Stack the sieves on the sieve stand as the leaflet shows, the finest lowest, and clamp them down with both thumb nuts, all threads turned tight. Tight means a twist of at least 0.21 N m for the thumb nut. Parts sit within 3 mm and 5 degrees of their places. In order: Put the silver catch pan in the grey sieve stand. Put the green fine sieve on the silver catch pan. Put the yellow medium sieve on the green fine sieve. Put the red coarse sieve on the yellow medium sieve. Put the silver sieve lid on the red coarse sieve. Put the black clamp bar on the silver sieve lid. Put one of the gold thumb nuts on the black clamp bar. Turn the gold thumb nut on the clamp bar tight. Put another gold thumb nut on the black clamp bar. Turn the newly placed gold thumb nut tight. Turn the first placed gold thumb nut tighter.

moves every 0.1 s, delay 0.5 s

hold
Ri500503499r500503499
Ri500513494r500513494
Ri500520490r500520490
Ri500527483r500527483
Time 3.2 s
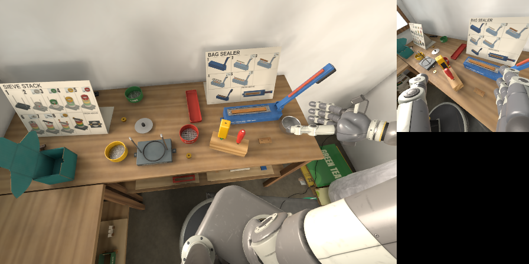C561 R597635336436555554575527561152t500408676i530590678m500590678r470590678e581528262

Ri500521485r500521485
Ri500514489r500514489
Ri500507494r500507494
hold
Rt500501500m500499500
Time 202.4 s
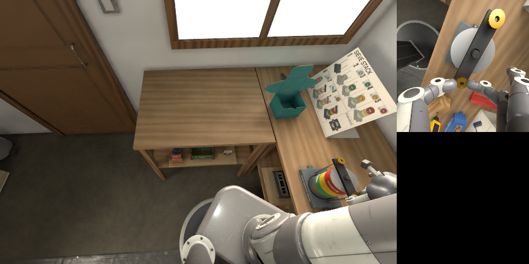C561 R645667275509600504593491537019t500476658i530602674m500518661r470601674e576524253

R498501498500547500500
R498501498500550500500e502504511
R497501498500551501500
R497500499500551501500
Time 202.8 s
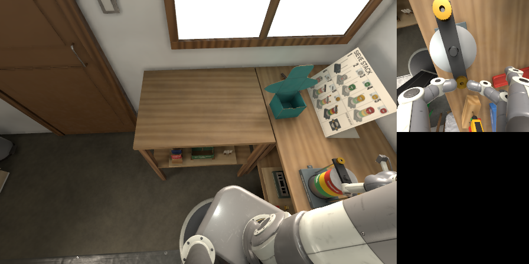C561 R645667275508600498595491470019t500476658i530600675m500518661r470599675e575525258

R497500499499551500500
R497501500499551500500
R497501500500551500500
R497501501500550500500
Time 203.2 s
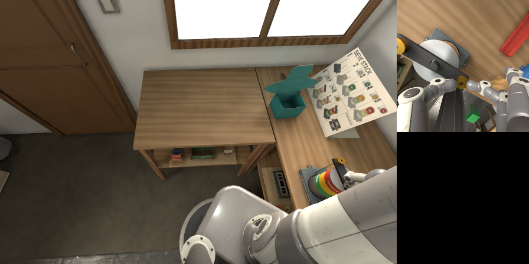C561 R645667274505600493549491413019t500476658i530600675m500518661r470599675e575526264

R498500501500550501500
R498501501500551501500
R498501502500551500500
R499500502500551500500
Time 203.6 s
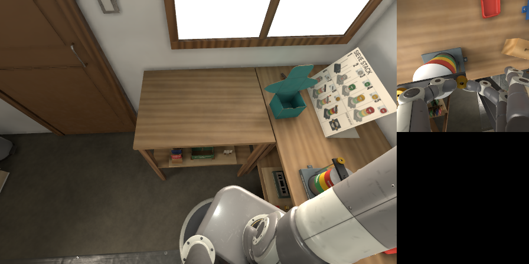C561 R645667274498600491473491404019t500476658i530600675m500518661r470599675e576529270

R499500502500539500500
R500500502500517500500
hold
hold
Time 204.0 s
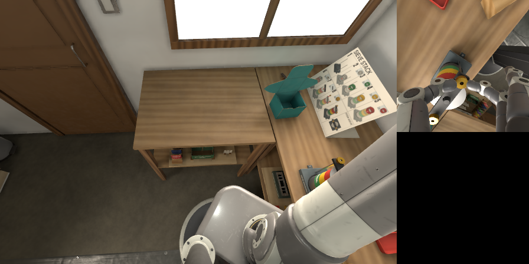C561 R644667274492600496413491452019t500476658i530600675m500518661r470599675e577531277

Rt500507496m500487493
R500499502t500503499m500495498
R500499502500497500500t500499500m500501500
R500498502500491500500t500498500m500502500
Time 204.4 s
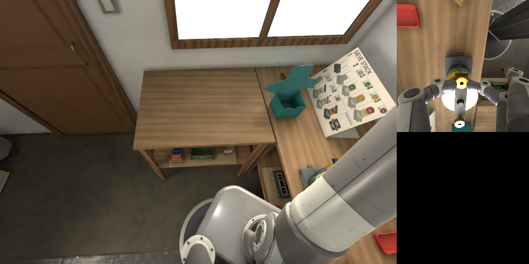C561 R644667274492600500400492495019t500476658i530600675m500518661r470599675e576533282

R500498501500473500500t500496500m500504500
R500499499500455500500t500493500i500506497m500509500r500506497
R500500499500449500500t500497500i500514491m500508499r500514491e502493483
R500500499500448500500i500513491m500505499r500514491
R500500500500448500500i500511492r500513491
R500500500500449500500i500513490r500513490
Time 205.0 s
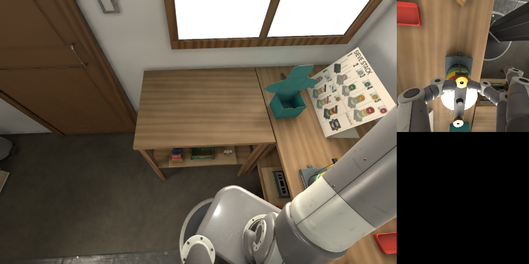C561 R644667274492600499401492492019t500475658i530600675m500518661r470599675e576533281

R500500500500449500500r500510492
R500500500500449500500i500507494
R500500500500449500500r500503497
R500500500500449500500
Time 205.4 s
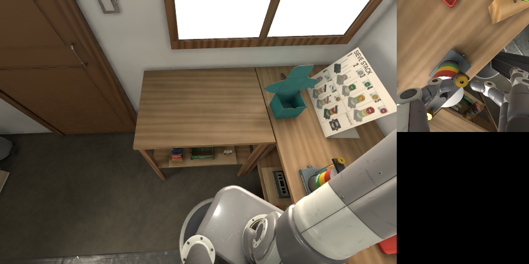C561 R644666274494600494434492425032t500471658i530610668m500527660r470610668e576530274

R500500500500449500500i500501499r500501499
R501499500500451500500r500504496
R500499500500453500500
R500500500501455500500r500504496
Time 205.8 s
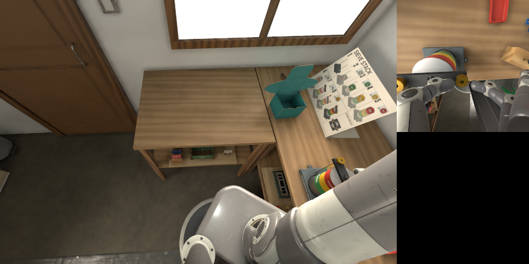C561 R645667274501600491508491401033t500471658i530623659m500527660r470623658e576528268

R500500500501456500500
R500500500500456500500
R500500500500457500500
R500500500500459500500
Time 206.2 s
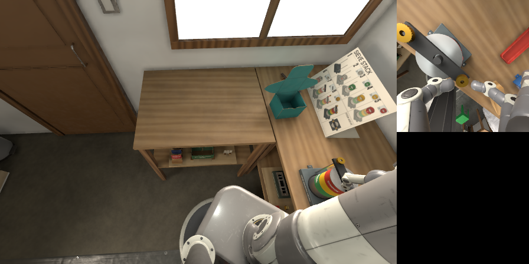C561 R645666274507600494576491436033t500471658i530624657m500527660r470622660e575526262

R500500500500459500500
R500500500500459501500
R500500501500459501500
R500500501501459500500
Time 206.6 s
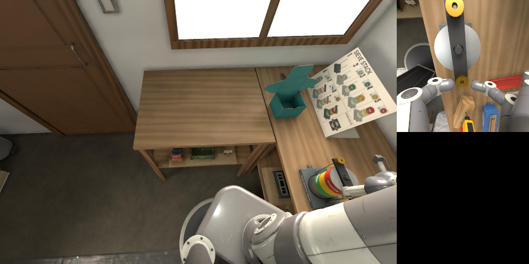C561 R645666274509600500600491500033t500471658i530624657m500527660r470622659e575524256

R500500500501458500500
R500500499500457500500
R500500500500456500500
R499500500500454500500
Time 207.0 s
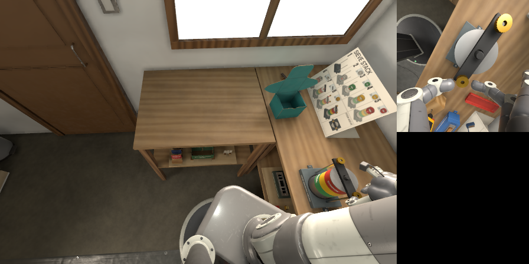C561 R645666275507600505579491560033t500471658i530624657m500527660r470622659e577524252

R499500500500452500500
R500500500500452501500
R500500500500463501500
R500500500500483500500
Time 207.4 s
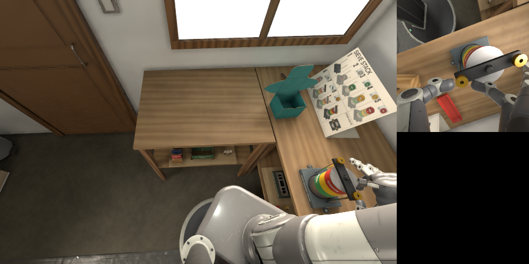C561 R645666275503600508526491596033t500471658i530624657m500527660r470622659e579525249

hold
R499500500500500500500
R500500500
hold
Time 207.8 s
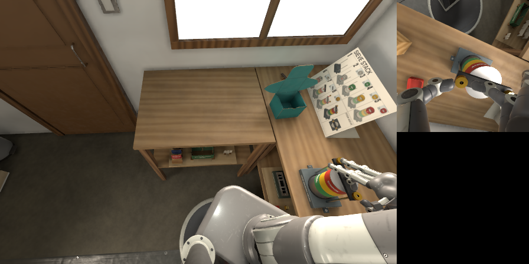C561 R644666275496600508455491589033t500471658i530624657m500527660r470622659e583526247

R500500500t500505500m500495500r500503497
R500501500
R500502500t500505500m500495500
Rt500503500m500495500r500503497
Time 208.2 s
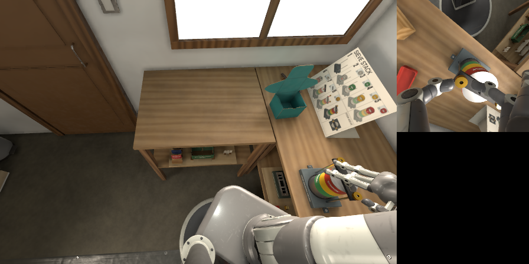C561 R644666275495600507441491581033t500471658i530624657m500527660r470622659e584526247

R500501500t500498500m500495500
Rm500495500
R500501500500504500500m500495500
R500500500500512500500t500501499m500499499
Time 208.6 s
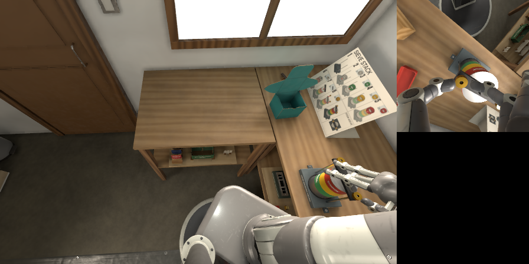C561 R644667275495600507442491581026t500474658i530624657m500524660r470622660e584526247

R500500500500524500500t500508497i500497503m500490495r500502498
R501500500500537500500t500508497i500493506m500489494r500499501
R501500500500545500500t500509497i500493506m500487494r500498502
R501500500500547500500t500509496i500494505m500486493r500498502
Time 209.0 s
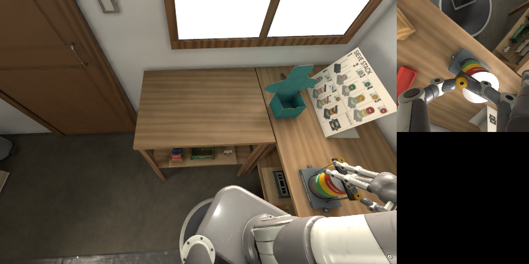C561 R644667275495600507442491581021t500474658i530624657m500518660r470621661e584526247

R501500499500547500500i500494505m500485492r500497502
R501500499500545500500t500509495i500495504m500484491r500497502
R500500499500543500500t500510495i500497502m500483491
R500501499499542500500
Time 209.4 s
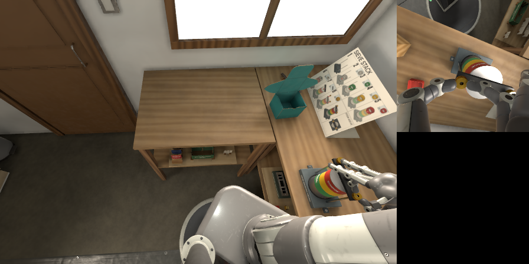C561 R644667275497600508474491596019t500475658i530622659m500518660r470619662e583526248

R500500499499542500500t500511495i500499500m500482490r500503498
R500500498500542500500i500497502m500481489r500503498
R500501498500542500500t500511494i500495503r500502498
R500501498500542500500t500512494i500494504m500479488
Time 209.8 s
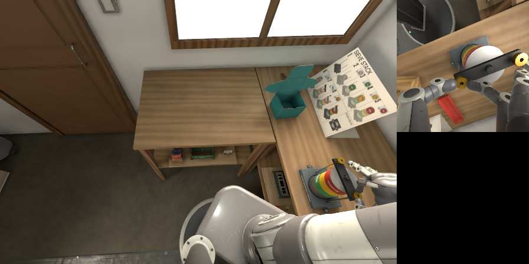C561 R645667275504600508544491589019t500475658i530614666m500518661r470613667e579525250

R499501498500543500500
R499501498500544501500t500513493i500495503m500478487r500495503
R499501498500545501500m500477486r500493505
R499501498499546500500i500497502r500492505
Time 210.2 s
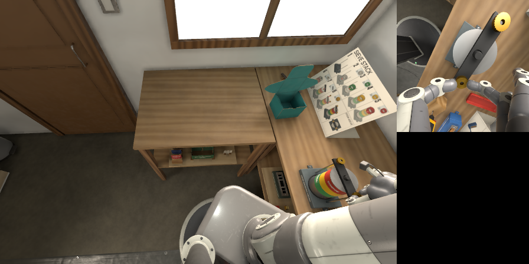C561 R645667275508600504589491544019t500476658i530612667m500518661r470613667e576524254

R498501498499547500500t500514492i500497501m500476485
R498501498500549500500
R498501499500551500500t500515492i500497501m500475484r500497502e502504513
R498501499500551500500i500496502m500474484r500496502
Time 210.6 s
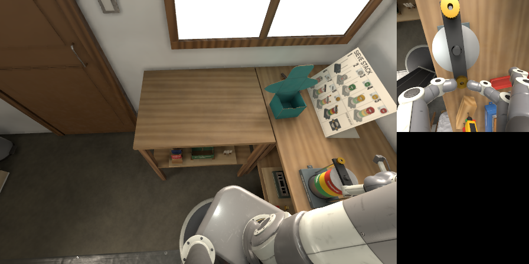C561 R645667275509600499599491487019t500476658i530606671m500518661r470612667e575525258

R498500499500551501500
R497500500500551501500t500516491i500496502m500473482
R497501500499551500500r500497501
R498501501499550500500i500497501r500496501
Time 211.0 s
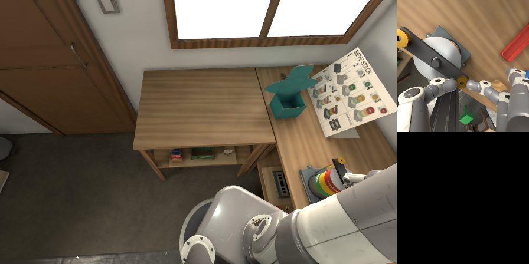C561 R645667274505600493558491419019t500476658i530601673m500518661r470604672e575526265

R498501501500550500500
R498501501500551500500r500498501
R498501501500551501500
R499501502500551501500
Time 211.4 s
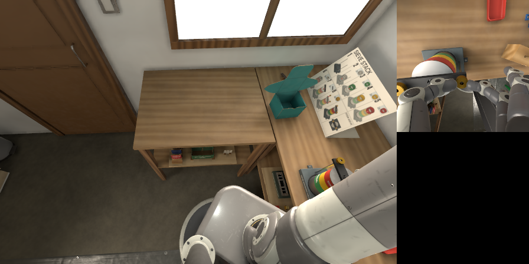C561 R645667274498600492483492402019t500476658i530598675m500518661r470600674e576529271

R499500502500539500500e499505511
R499500502500518500500
hold
hold
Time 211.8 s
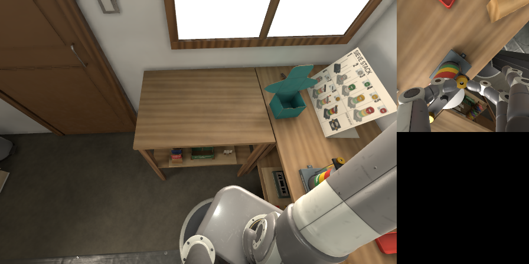C561 R644667274493600495418492443019t500476658i530595676m500518661r470596675e576532279

Rt500513493m500479487
R500499501t500504498m500492496
R500499501500496500500t500499500m500501500
R500498501500490500500t500498500m500502500
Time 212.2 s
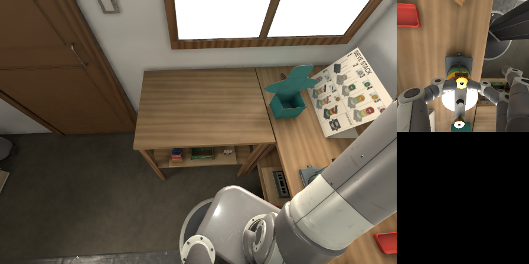C561 R644668274491600500400491495019t500476658i530595676m500518661r470595676e576534283

R499498501500473500500t500496500m500504500
R500499500500456500500t500494500i500505498m500508500r500505497
R500500499500449500500t500496500i500517491m500508499r500516491
R500500499500448500500t500498500i500520489m500505499r500520488
R500500500500449500500i500519488r500519488
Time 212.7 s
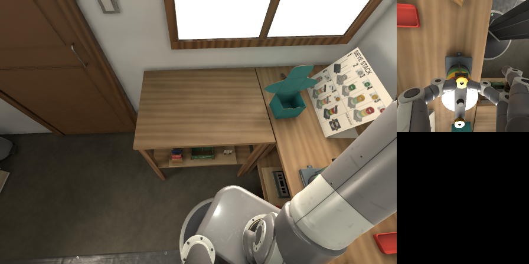C561 R644667274491600499401491494019t500476658i530595676m500518661r470595676e576534283

R500500500500449500500i500514490r500514490
R500500500500449500500t500501500i500509493r500509493
R500500500500449500500i500505495
R501500500500448500500r500503498
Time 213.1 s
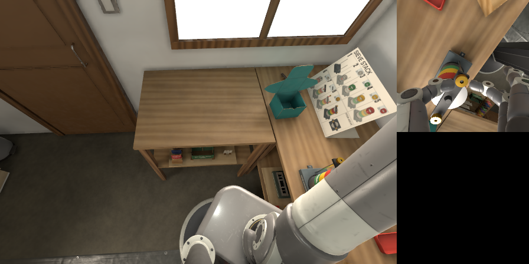C561 R644667274493600496415491448028t500472658i530598675m500523661r470598675e576532278

R500500500500449500500i500503497
R500500500500450500500
R500499500500451500500i500505496r500500499
R500500500500453500500i500505496r500502498
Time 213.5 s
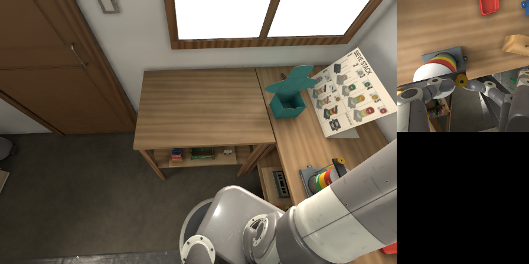C561 R644667274499600491488491401033t500471658i530622660m500527660r470622660e575529271

R501500500501455500500i500503497r500503497
R500500500501456501500r500503497
R500500500500457500500r500504496
R500499500500457500500i500503497
